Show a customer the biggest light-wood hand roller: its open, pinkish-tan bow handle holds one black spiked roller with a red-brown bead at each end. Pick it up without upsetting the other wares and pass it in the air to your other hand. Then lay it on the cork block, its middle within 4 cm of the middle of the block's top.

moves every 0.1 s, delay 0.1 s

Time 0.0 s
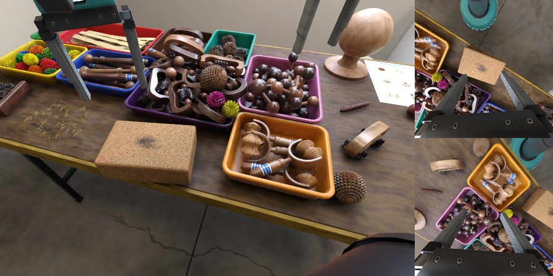C550 R555554357500600500408500462080e585492297 L461555320500600500408500461080e416506271

hold
R500502501502500501500
R499504501505501503500
R499507502509502506500
R498510503513502509500
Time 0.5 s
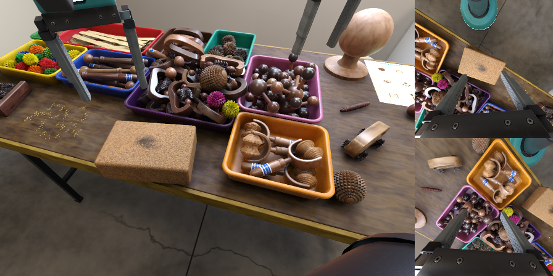C550 R555556357495600507407498463080e590494294 L461555320500600500408500461080e416506271

R498512504515502511500
R498512504515503511500
R497511504515503510500
R496510503514502509500
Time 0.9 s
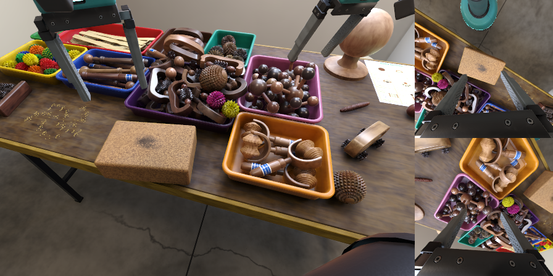C550 R554560359480593530407491465080e603510285 L461555320500600500408500461080e416506271

R495510505514502509500
R494512510514502509500e503576493
R492513514512503508500e498553493
R491512516508502505500
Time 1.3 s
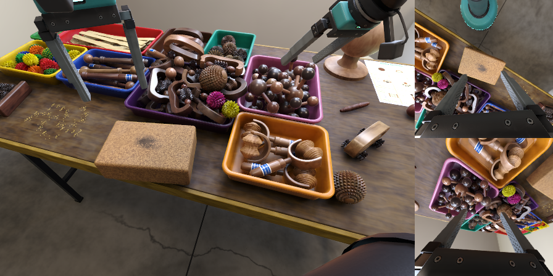C550 R552565362470583546407486466080e606535283 L461555320500600500408500461080e416506271

R489509519504501503500
R491507520503502502500e499482508
R493507517e495498510
R492505514500501500500e490510515
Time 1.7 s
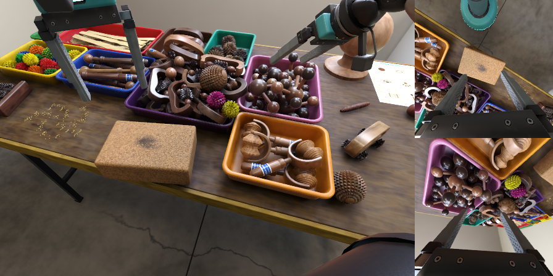C550 R547568370468579553407484467080e606535284 L461555320500600500408500461080e416506271

R492504514498500499500e486518518
R492504514498500499500e483521519
R492505513e483520517
R493504513499501499500e484515515
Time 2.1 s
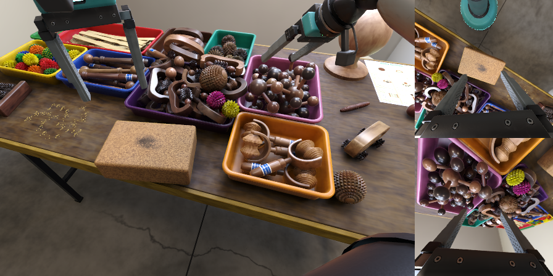C550 R544570376469580551407484468080e600542291 L461555320499600500408500461080e416506271

R492505515498501498463
R486510527497501498500
R478516539496501497500
R474519544496501497500
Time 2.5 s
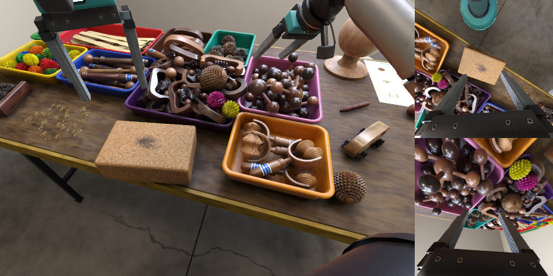C550 R537575388472583548406485470061e584550304 L461555320499600500408500461080e416506271

R476521542496502496500
R481522535497502496500
R485521528498501497500
R492518517499501499500
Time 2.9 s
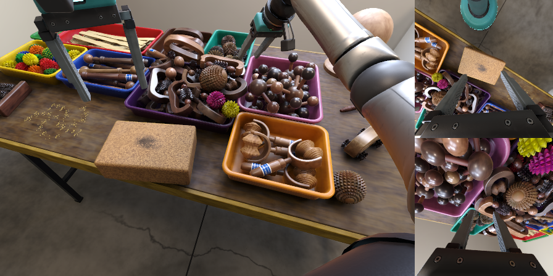C550 R529583402477587543405488472043e567549314 L461555320499600500408500461080e416506271

R496513509499501499500
R500507504
hold
R501501500
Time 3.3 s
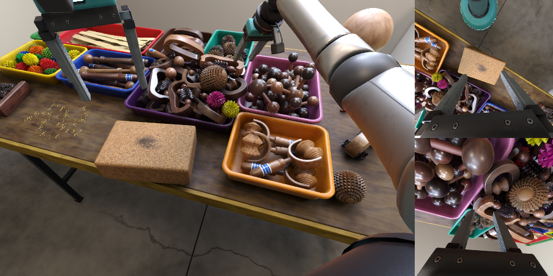C550 R527588406478588542404489473043e559548317 L461555320500600500408500461080e416506271

hold
R500502501
R500508506
R500514511500499501500
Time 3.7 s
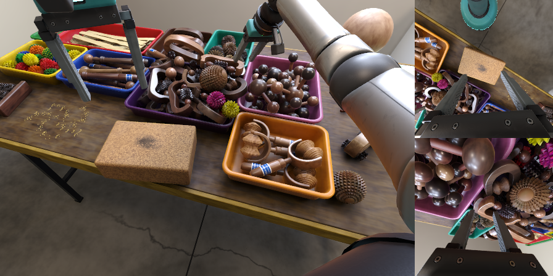C550 R527588406478588542404489473043e559548317 L461555320500600500408500461080e416506271

R498519513
R496521513
R496517509
R497510505501500499500
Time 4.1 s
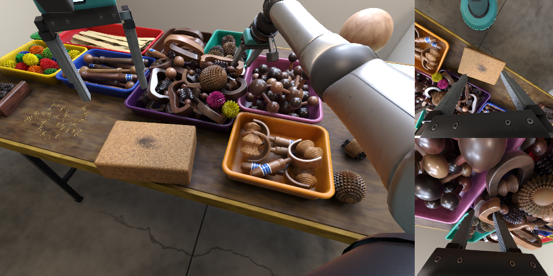C550 R526597411477588542405488472043e551546319 L461555320499600500408500461080e416506271

hold
hold
hold
R501500500500500500460
R501500500500500500460
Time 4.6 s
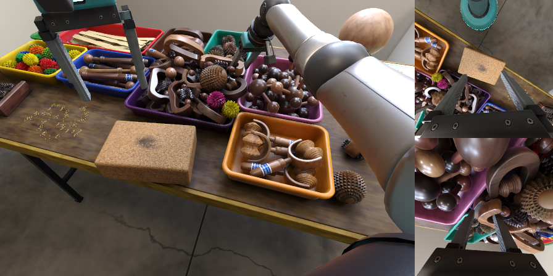C550 R525598412477588543405489472043e548545320 L461555320500600500408500461080e416506271

R500500500500500500461
hold
hold
hold
